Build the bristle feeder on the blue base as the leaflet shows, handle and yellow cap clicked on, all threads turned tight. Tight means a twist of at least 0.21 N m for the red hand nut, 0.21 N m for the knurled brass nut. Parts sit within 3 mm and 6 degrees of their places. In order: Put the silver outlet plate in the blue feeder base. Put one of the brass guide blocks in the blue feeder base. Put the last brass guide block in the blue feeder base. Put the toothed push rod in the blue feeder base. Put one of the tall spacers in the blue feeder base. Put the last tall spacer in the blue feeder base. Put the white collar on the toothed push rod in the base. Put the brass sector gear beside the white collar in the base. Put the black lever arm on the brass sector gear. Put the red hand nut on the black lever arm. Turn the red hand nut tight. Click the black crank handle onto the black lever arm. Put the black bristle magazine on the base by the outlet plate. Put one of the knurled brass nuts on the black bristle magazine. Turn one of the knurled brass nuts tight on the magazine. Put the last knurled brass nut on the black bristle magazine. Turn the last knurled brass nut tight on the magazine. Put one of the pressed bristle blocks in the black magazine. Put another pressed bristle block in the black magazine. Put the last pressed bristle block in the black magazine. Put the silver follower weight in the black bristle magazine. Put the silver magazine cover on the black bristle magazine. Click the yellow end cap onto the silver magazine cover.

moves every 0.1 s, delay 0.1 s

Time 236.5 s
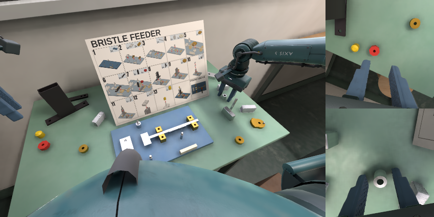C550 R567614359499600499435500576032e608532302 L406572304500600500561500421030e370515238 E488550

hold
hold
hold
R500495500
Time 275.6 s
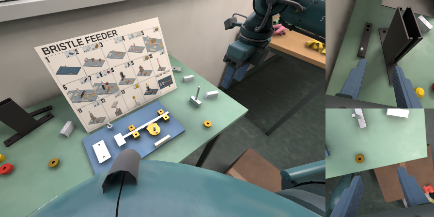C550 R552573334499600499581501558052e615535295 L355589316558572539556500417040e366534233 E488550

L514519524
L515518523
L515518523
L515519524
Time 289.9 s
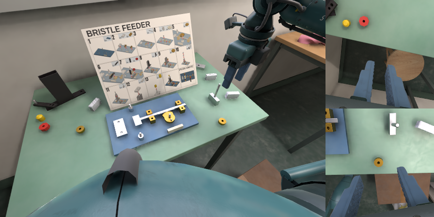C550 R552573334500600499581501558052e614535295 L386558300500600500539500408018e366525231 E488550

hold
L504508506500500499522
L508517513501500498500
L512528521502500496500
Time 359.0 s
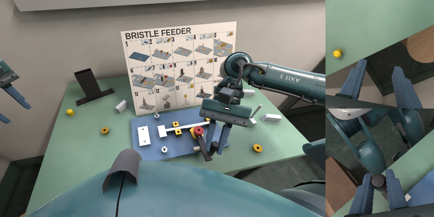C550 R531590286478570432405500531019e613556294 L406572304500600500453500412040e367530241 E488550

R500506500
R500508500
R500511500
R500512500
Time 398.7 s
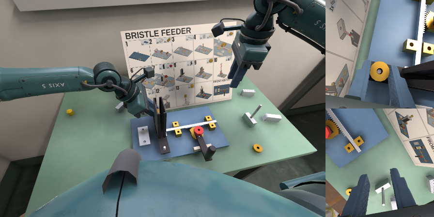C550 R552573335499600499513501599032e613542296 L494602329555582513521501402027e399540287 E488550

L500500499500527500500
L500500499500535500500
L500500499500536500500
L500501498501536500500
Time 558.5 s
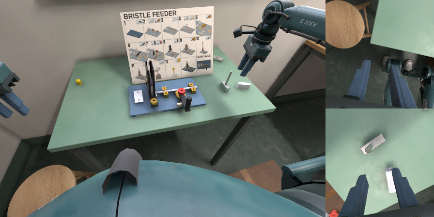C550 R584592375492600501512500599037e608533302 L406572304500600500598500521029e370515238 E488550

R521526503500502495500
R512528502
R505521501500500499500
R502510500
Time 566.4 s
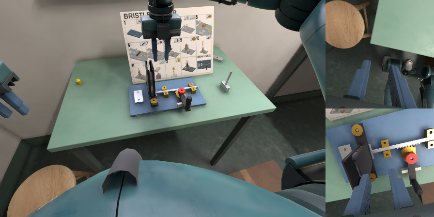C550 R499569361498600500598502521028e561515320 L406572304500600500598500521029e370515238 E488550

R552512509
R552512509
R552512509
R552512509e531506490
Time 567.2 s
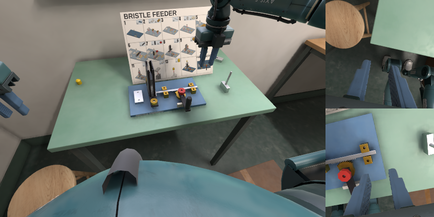C550 R542579369499600500598501522028e591522312 L406572304500600500598500521029e370515238 E488550

R552511509
R550512509
R544512508
R532512506
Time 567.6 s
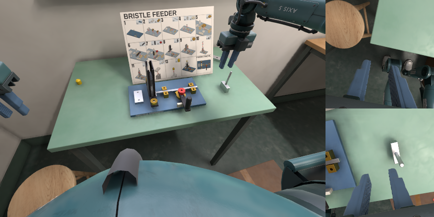C550 R564584373498600500597502523028e600526307 L406572304500600500598500521029e370515238 E488550

R518509503
R507504501
hold
R500500500
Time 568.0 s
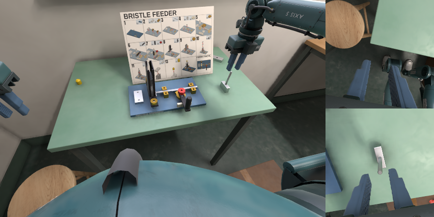C550 R570587374498600500597502523028e603528306 L406572304500600500598500521029e370515238 E488550

hold
R500504500
R500511500500499499500
R500519500
R500523500
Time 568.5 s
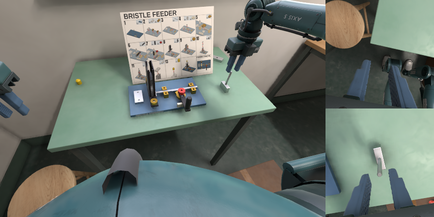C550 R571590374499600500597501524028e603529306 L406572304500600500598500521029e370515238 E488550

R500523500e499505501
R500522500
R499517500
R500511500
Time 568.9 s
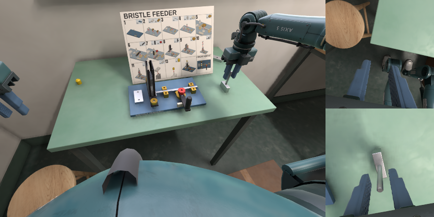C550 R571599374499600500597501524028e602531306 L406572304500600500598500521029e370515238 E488550

hold
R500501500
R500500500500500500472
hold
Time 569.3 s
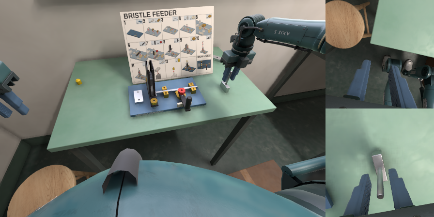C550 R570601374499600500597501524028e602532307 L406572304500600500598500521029e370515238 E488550

hold
hold
hold
hold
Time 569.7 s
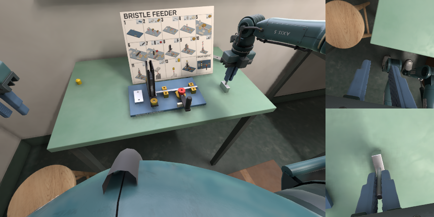C550 R570601374499600500597501524007e602532307 L406572304500600500598500521029e370515238 E488550

R500499500
R500492500
R498484498
R490482491
R482484482
R474486473
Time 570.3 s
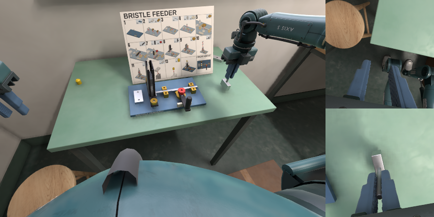C550 R569596373499600500597501524007e603530306 L406572304500600500598500521029e370515238 E488550

R469486468500501501500
R466487465
R465487465e503492496
R465487464e499490499
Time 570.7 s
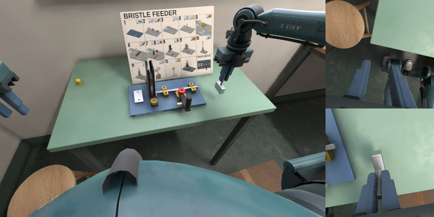C550 R557591360499600500597501523007e606528303 L406572304500600500598500521029e370515238 E488550

R465486464e496489501
R465487464
R467487466
R472489472
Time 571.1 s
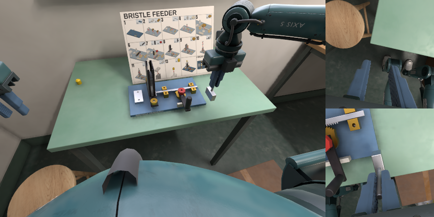C550 R543586345499600500597501523007e605524302 L406572304500600500598501521029e370515238 E488550

R479491479500501500500
R489495488
R496498495
hold
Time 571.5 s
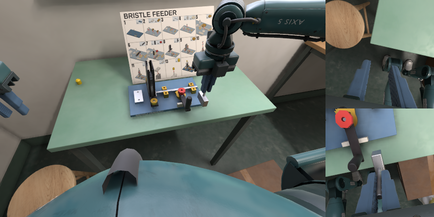C550 R534582336499600500598501522007e603522304 L406572304500600500598500521029e370515238 E488550

hold
B504500500
B513500500
B527500500
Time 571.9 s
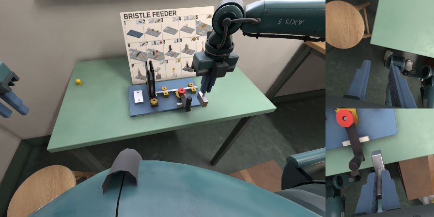C550 R534582336499600500598501522007e603522304 L406572304499600500598500521029e370515238 E488550

B541500500
B552500500
B560500500
B564500500
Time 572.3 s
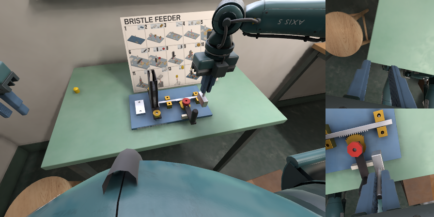C550 R534582336499600500598501522007e604522301 L406572304499600500598500521029e370515235 E488550

B565500500
B561500500
B554500500
B545500501
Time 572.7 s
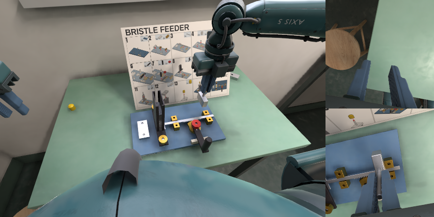C550 R534582336499600499598501522007e604522301 L406572304500600500598500521029e371515235 E488550

B533500501
B519500500
hold
hold
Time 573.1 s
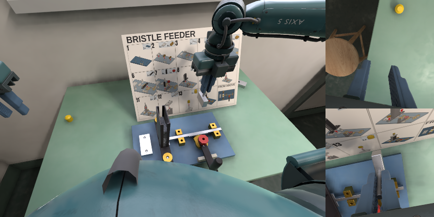C550 R534582335499600499598501522007e603522303 L406572304500600499598500521029e370515237 E488550

hold
hold
hold
hold
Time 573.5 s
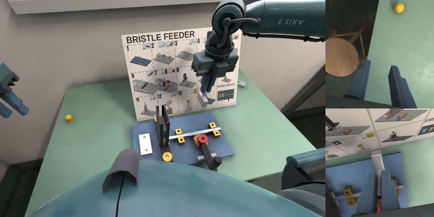C550 R534582336499600500598501522007e603522304 L406572304500600500598501521029e370515238 E488550

hold
R498489498
R494479495
R485473487
R476473478
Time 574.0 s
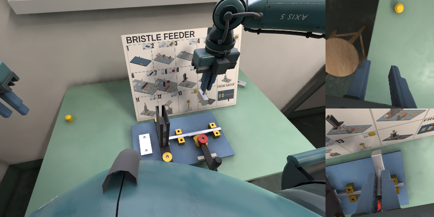C550 R533578335499600500598501522007e602520304 L406572304500600500598501521029e370515238 E488550

R469473472
R466474470
R465475469e475478508
R465475469500501500500e472475506
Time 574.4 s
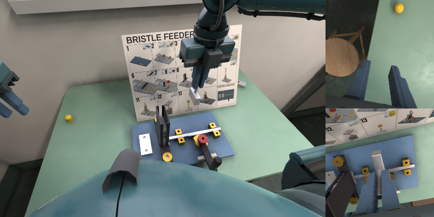C550 R521568324500600500598501522007e595514307 L406572304500600500598501521029e370515238 E488550

R465475469
R466476469
R468478471
R472483475
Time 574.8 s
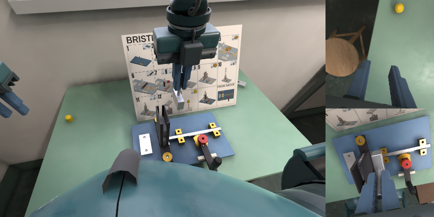C550 R507557311500600499598500521007e583504309 L406572304499600500598501521029e370515238 E488550

R481496483
R489508491
R496510496
hold
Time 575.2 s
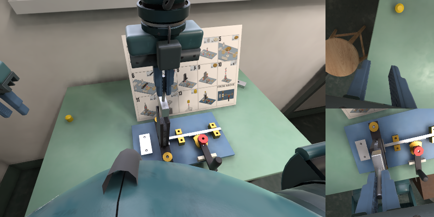C550 R499555303500600499598500521007e574500310 L406572304500600500598501521029e370515238 E488550

hold
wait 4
R500499499
hold
hold
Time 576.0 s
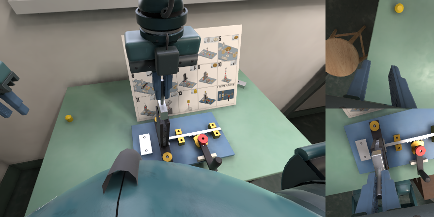C550 R498556303500600499598500521007e574500311 L406572304500600500598500521029e370515238 E488550

hold
R501501500499500501500
R501502499
R501503499
R500504500
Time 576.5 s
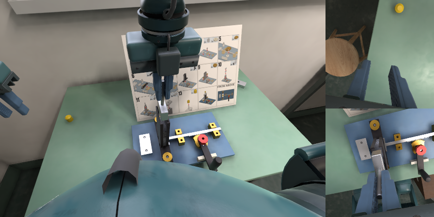C550 R499557302499600498598501521007e575501311 L406572304500600500598500521029e370515238 E488550

R500505500
R500507500
R500510500
R500513500
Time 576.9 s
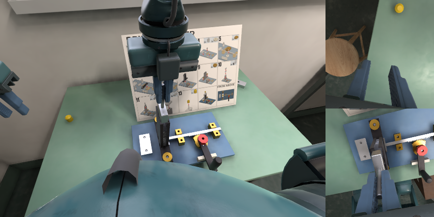C550 R499559302499600498598501521007e574502311 L406572304500600500598500521029e370515238 E488550

R500516500
R500517500e499503502
R500516500
R500514500
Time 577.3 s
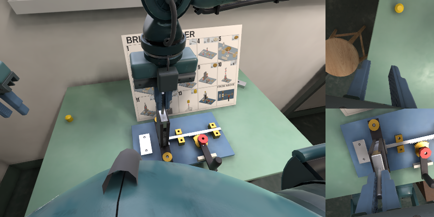C550 R499566302499600498598501521007e574504313 L406572304500600500598500521029e370515238 E488550

R500510500
R500506500
R500502500
hold
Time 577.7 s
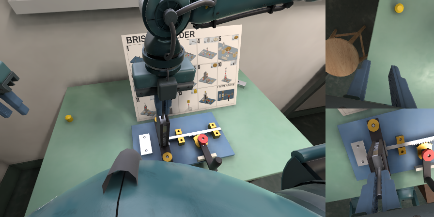C550 R499570302499600498598501521007e573505314 L406572304500600500598500521029e370515238 E488550

hold
R500502500500500500513
hold
R500502500
hold
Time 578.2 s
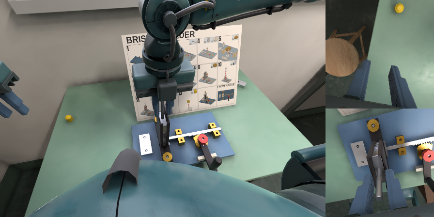C550 R499571302499600499598501521020e573505313 L406572304500600500598500521029e370515238 E488550

R500494500
R500482500
R500469500
R501460501
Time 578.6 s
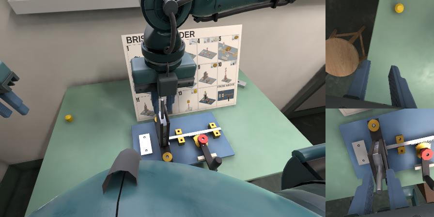C550 R499566302499600499598501521020e574504313 L406572304500600500598500521029e370515238 E488550

R508461504500499500500
R518471510500497500500
R530488517499494500533
R539505522500492500500
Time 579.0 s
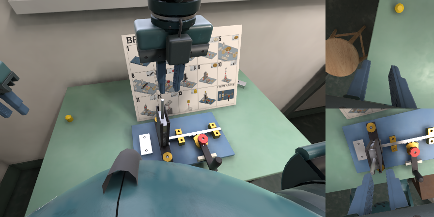C550 R503552305499600499597502524020e578500309 L406572304500600500598500521029e370515238 E488550

R545516525500491499500
R546520525500491499500e540524488
R546520525500491499500e539524485
R546520526501490499500e536524483
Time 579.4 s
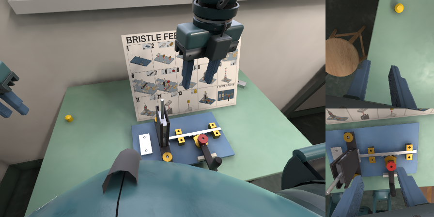C550 R521558316499600498593502536053e595509306 L406572304500600500598500521029e370515238 E488550

R547520526501490499500e534524481
R546521526500491500500e530522480
R546520526500491500500
R546520526500490499500
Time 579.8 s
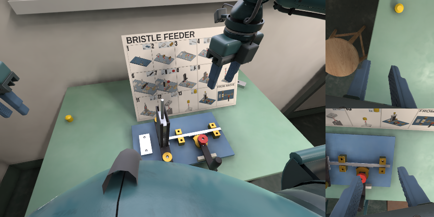C550 R541567327499600499587502548053e609519298 L406572304500600500598500521029e370515238 E488550

R546520525501490499500
R546520525501491499500
R546520526500491500500
R546520526500490500500
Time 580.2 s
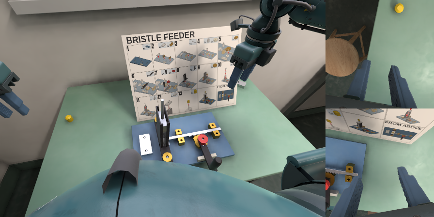C550 R560575337499600499580501560053e617527290 L406572304500600500598500521029e370515238 E488550

R546520526501490500500
R546520526501490499500
R546520526500490499500
R545520526500490500500e501502498
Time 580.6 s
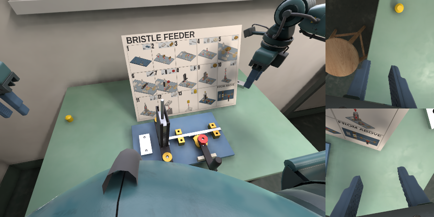C550 R579584349499600499571501571053e621532286 L406572304500600500598500521029e370515238 E488550

R544520527501491500500
R542521529501491500500
R531524534500491500500
R516527540500493500500
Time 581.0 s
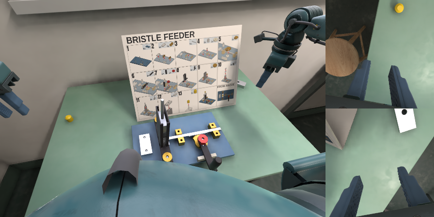C550 R597592360499600499561501579053e620533287 L406572304500600500598500521029e370515238 E488550

R497527544501495500500
R480525544
R473522537
R476520528
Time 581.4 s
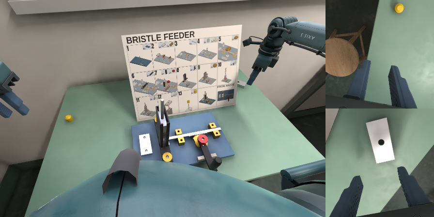C550 R595603377499600500556501583053e608536302 L406572304499600500598501521029e370515238 E488550

R484514517
R492506508
R497501502
hold
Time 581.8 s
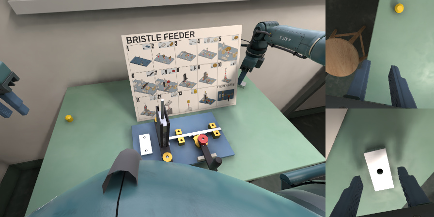C550 R590608383499600500556501583053e599539309 L406572304500600500598501521029e370515238 E488550

hold
R499509501
R499517501
R499517501500499500500
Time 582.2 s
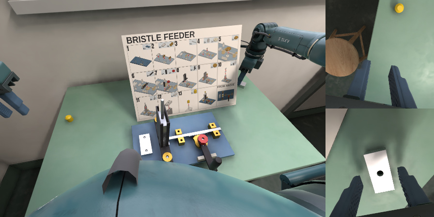C550 R590611383499600500556500583053e599540309 L406572304500600500598500521029e370515238 E488550

R499510501
hold
R500501500
hold
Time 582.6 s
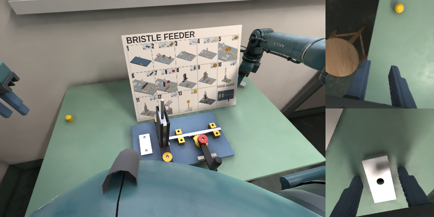C550 R589614384499600500555500583053e597542310 L406572304500600500598500521029e370515238 E488550

R500500500500500500460
R500500500500500500460
R500500500500500500460
R500500500500500500460
hold
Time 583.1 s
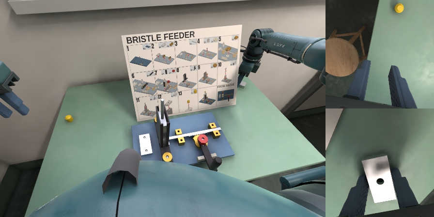C550 R589614384499600501555500583033e597542310 L406572304500600500598500521029e370515238 E488550

hold
R500495499
R500485499
R502475493500503500500
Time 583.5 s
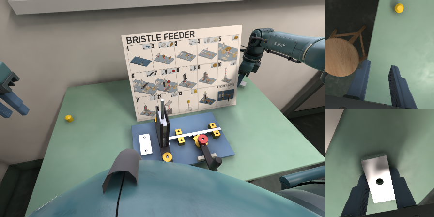C550 R589613383499600500555500583032e598542310 L406572304500600500598500521029e370515238 E488550

R504470481500506500500
R507470468500509500500e534481471
R509473458500512500500e538484463
R506475453500514500500e536489460
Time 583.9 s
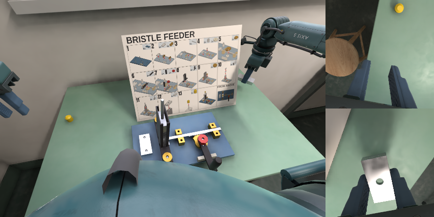C550 R591601374499600501563500578032e607536303 L406572304500600500598500521029e370515238 E488550

R502475451499514500500
R493473454499513500500
R483473458499512500500
R472473463499511500500
